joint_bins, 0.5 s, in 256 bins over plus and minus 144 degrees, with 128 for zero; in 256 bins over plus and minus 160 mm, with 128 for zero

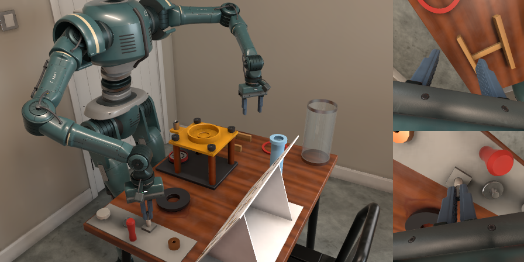R joints 38 60 -65 88 -115 68 72, 417 -378 59, 0 0 -100, -70 -71 0, 6. L joints 88 49 -116 93 -93 62 3, 469 279 151, 0 1 -100, -66 -75 -1, 58. Torso joints 492. Base. Camera 1029 -1024 818, -48 74 -47, 85 53 -4

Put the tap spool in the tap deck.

133 130 127 145 128 137 113 0 128 128 128 128 128 128 128 135 128 128 128 128
